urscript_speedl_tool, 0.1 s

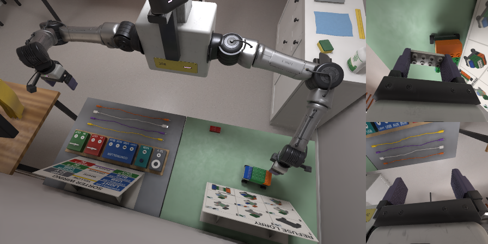R -573 675 522, 0 100 0, -97 0 23, 94. L 384 976 215, 0 100 0, -54 1 -84, 63. Camera 1110, -6 90 43, 100 7 0

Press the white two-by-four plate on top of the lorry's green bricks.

speedl(in_tool([0.000, 0.000, 0.000, 0.00, 0.00, 0.00]), a=5) # right
rq_move(0) # right
speedl(in_tool([-0.108, 0.148, -0.035, 0.00, 0.00, -0.56]), a=5) # left
rq_move(111) # left
